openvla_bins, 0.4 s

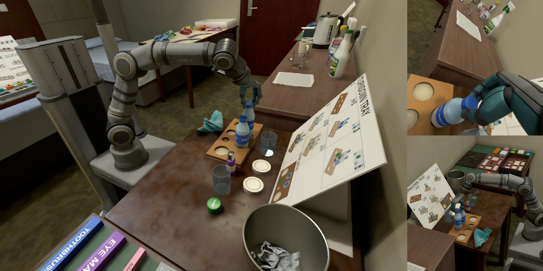R 163 -113 701, 7 81 58, 90 -31 32, 20, tips 13 22 105, 17 55 105, 4 53 105. Base. Camera 481, -7 -81 -58

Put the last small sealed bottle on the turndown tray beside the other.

129 131 131 129 127 130 17 128 128 128 128 128 128 128 128 128 128 128 128
